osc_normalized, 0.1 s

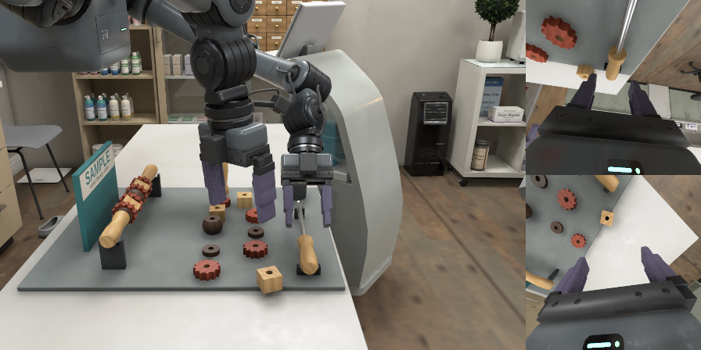R 358 -387 185, 9 0 -100, 71 -70 7, 94. L 475 -249 88, 0 -64 -77, 100 -1 0, 58. Camera 384 -1022 476, 1 93 -36, 100 -1 0

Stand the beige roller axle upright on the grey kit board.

[0.000, 0.000, 0.000, 0.000, 0.000, 0.000, -1.00, 0.000, 0.000, 0.000, 0.000, 0.000, 0.000, -0.23]
